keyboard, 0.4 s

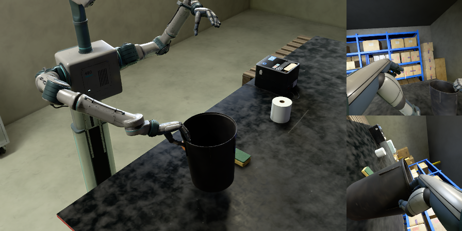R 3 916 1165, 58 79 -21, 74 -40 54, 0, tips 16 41 121, 21 58 121, 2 52 122, -12 56 119, -27 58 107. L 119 649 1683, -3 64 -76, -70 53 47, 93, tips 15 10 122, 21 -103 119, 4 -105 123, -13 -106 119, -28 -102 98. Camera 1990, -3 56 83, 100 5 0

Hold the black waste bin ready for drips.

R> a7 f1 w13 q1 little 1 -1 -1 L> x3 thumb 0 -9 1 index 0 4 1 middle 0 2 0 ring 0 2 0 little 0 1 1
